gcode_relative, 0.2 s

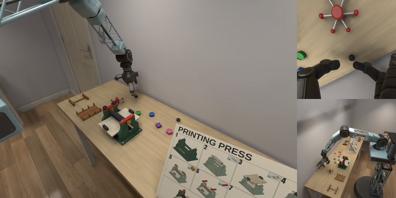R 837 142 64, 8 -10 -99, 73 68 -1, 34, tips 0 -30 157, 30 124 157, 0 28 160, -30 124 157. Base. Camera 148 -519 640, 66 50 -56, 58 -81 -3

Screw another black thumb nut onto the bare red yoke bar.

G91 G1 X19.1 Y3.2 Z-16.6 A2.7 B3.3 C13.6 S34.0
